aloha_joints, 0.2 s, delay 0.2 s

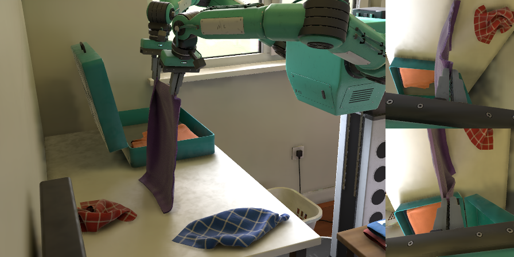R joints 126 32 -121 92 -66 75 -38, 644 -176 1154, 14 0 -99, 99 -1 14, 2. L joints 114 27 -105 89 116 -64 -31, 645 26 1151, 14 -37 -92, 99 4 13, 3. Torso joints 655. Base. Camera 1011 1218 1460, -31 -89 -33, -94 35 -4
[1.990, 0.463, -1.832, 1.562, 2.019, -1.117, -0.542, 0.03, 2.202, 0.551, -2.104, 1.609, -1.160, 1.312, -0.671, 0.02, 0.655, 0.000, 0.000, 0.000]

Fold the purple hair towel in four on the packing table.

[1.989, 0.524, -1.866, 1.761, 1.938, -1.033, -0.410, 0.05, 2.220, 0.613, -2.136, 1.808, -1.219, 1.247, -0.543, 0.00, 0.654, 0.000, 0.000, 0.000]
